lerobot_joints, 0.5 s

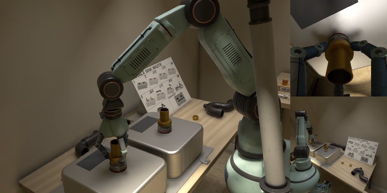R joints -34 18 105 -8 49 -165, 376 260 178, 0 1 -100, -91 -41 -1, 49, tips 0 -31 146, 29 17 145, -28 17 146. Torso joints 170. Base. Camera -51 947 725, 38 -84 -39, -92 -39 -5
{"j1.pos": -34.0, "j2.pos": 17.6, "j3.pos": 104.5, "j4.pos": -8.0, "j5.pos": 48.6, "j6.pos": -165.5, "grip.pos": 34, "thumb_x.pos": 0.0, "thumb_y.pos": -31.0, "thumb_z.pos": 145.8, "index_x.pos": 28.5, "index_y.pos": 17.0, "index_z.pos": 145.5, "middle_x.pos": -28.3, "middle_y.pos": 17.2, "middle_z.pos": 145.8, "t1.pos": 170.3, "forward.pos": 0.0, "left.pos": 0.0, "turn_left.pos": 0.0}

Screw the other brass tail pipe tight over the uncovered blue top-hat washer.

{"j1.pos": -33.6, "j2.pos": 18.0, "j3.pos": 104.4, "j4.pos": -7.7, "j5.pos": 48.4, "j6.pos": -114.9, "grip.pos": 24, "thumb_x.pos": 0.0, "thumb_y.pos": -0.9, "thumb_z.pos": 131.8, "index_x.pos": -8.5, "index_y.pos": -6.6, "index_z.pos": 121.9, "middle_x.pos": 8.3, "middle_y.pos": -5.1, "middle_z.pos": 123.0, "t1.pos": 170.1, "forward.pos": -0.1, "left.pos": 0.1, "turn_left.pos": 0.0}
